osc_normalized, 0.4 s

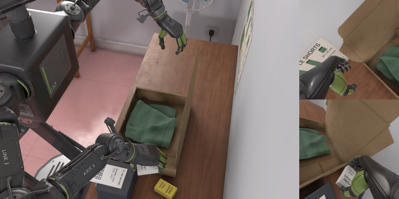R 435 -130 127, 3 4 -100, 84 54 5, 67, tips 15 5 124, 21 88 125, 4 86 125, -13 83 122, -28 83 109. L 406 338 253, 0 1 -100, -98 18 1, 49, tips 15 -15 124, 21 -79 125, 4 -79 125, -13 -79 121, -28 -81 109. Base. Camera 583 -659 1041, -17 66 -73, 97 26 0

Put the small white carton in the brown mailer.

[0.009, 0.326, -0.039, -0.003, 0.002, -0.325, -0.08, 0.000, 0.000, 0.000, 0.000, 0.000, 0.000, 0.000, 0.000, 0.000, 0.000, 0.000, 0.000, 0.000, 0.000, 0.000, 0.002, 0.002, -0.002, 0.000, 0.000, 0.000, -0.02, 0.000, 0.000, 0.000, 0.000, 0.000, 0.000, 0.000, 0.000, 0.000, 0.000, 0.000, 0.000, 0.000, 0.000, 0.000, 0.000, 0.000, 0.000]
